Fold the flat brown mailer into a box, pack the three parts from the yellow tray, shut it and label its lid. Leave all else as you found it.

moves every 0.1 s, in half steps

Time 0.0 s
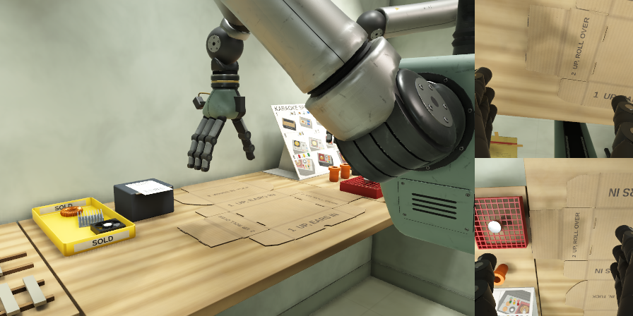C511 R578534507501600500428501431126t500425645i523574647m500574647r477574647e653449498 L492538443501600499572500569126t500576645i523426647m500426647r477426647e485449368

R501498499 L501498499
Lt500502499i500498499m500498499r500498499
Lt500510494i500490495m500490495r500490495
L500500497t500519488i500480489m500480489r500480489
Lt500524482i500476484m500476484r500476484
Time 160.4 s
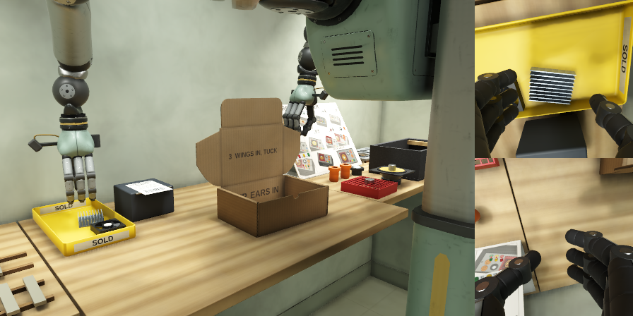C511 R548534544487599491421485440027t500476645i523521646m500521646r477522647e628439550 L404561459501600500451500587079t500549645i523452646m500452647r477452647e434455399

L508488500500434500500t500494500
L510486502500420500500i500505500m500505500r500505500
L511490501500416500500i500504500m500504500r500505500
L511492503500416500500
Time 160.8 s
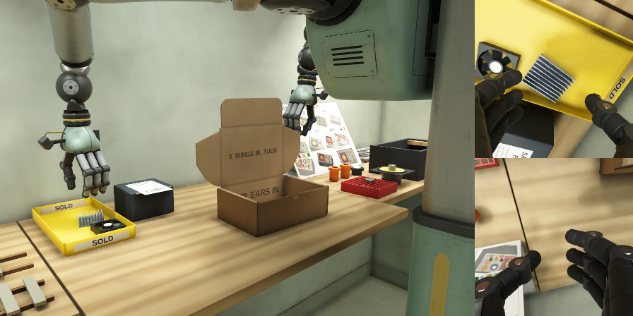C511 R548534544487599491421485440027t500476645i523521646m500521646r477522647e628439550 L405559460500600500415500552070t500545645i523458646m500457647r477457647e434457398

L511494503500416500500i500501500m500501500r500501500
L511500503500416500500t500494500i500503500m500503500r500502500
L513504505503416500500t500499500i500501500m500501500r500501500e500508503
L513510502501416499500t500497500i500502500m500502500r500502500
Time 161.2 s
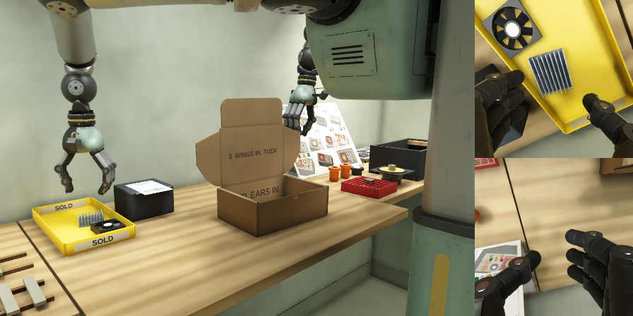C511 R548534544487599491421485440027t500476645i523521646m500521646r477522647e628439550 L408559461500600500401500484065t500542645i523460646m500460647r477460647e434459397

L513512502500422500500t500501500i500499500m500499500r500500499
L511510501500452500500r500499500
Lr500499500
L501498499
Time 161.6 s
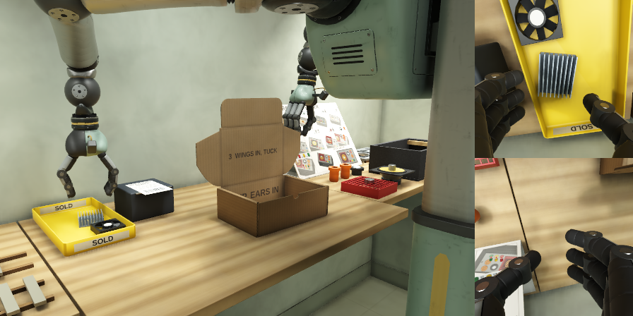C511 R548534544487599491421485440027t500476645i523521646m500521646r477522647e628439550 L409561461500600500410500456066t500542645i523459646m500459647r477459647e434462397

L501498499500500500500
hold
hold
L497492497500536500500t500502500i500498500m500498500r500498500
L496486496500570500500t500505500i500495500m500495500r500495500
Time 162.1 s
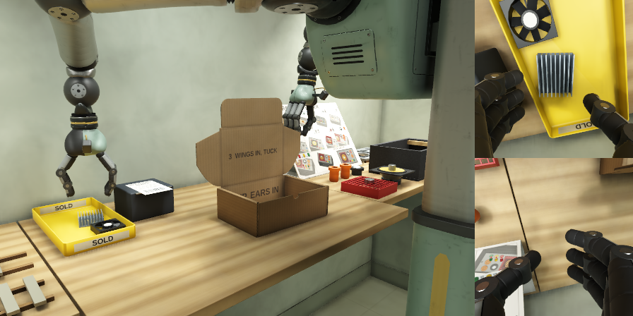C511 R548534544487599491421485440027t500476645i523521646m500521646r477522647e628439550 L409561461500600500406500465066t500543645i523459646m500459647r477459647e434461397

L493486495500584500500t500508500i500493500m500493500r500492500
L495488494500584500500i500494500m500494500
L495492494499586501500t500504500
L493494495500584503500e500480508
